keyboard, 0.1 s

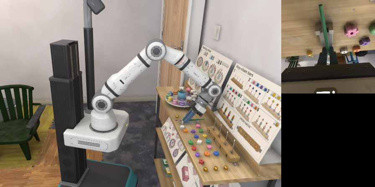R 267 633 1074, -57 82 -7, 12 0 -99, 7. Base. Camera 655, 1 41 91, 100 -2 0

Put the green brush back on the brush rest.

> x7
